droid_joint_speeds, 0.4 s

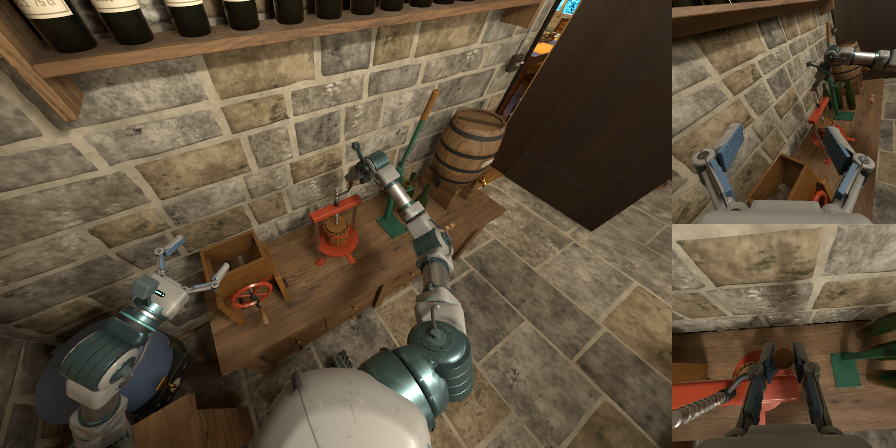R joints 57 48 -28 76 -130 74 10, 683 -464 1069, 66 -2 -75, -4 -100 -1, 24. L joints 42 35 -13 143 -120 64 -6, 427 78 1275, 62 -78 -7, -72 -54 -43, 96. Torso joints 401. Base. Camera 66 -38 1698, 54 -31 -79, -50 -87 0

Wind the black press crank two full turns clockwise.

[-0.63, 0.50, 0.32, 0.91, 0.21, 0.08, 0.42, 1.00, 0.00, 0.00, 0.01, 0.00, 0.01, 0.00, 0.00, 0.00, -0.002, -0.001, 0.001, 0.000]
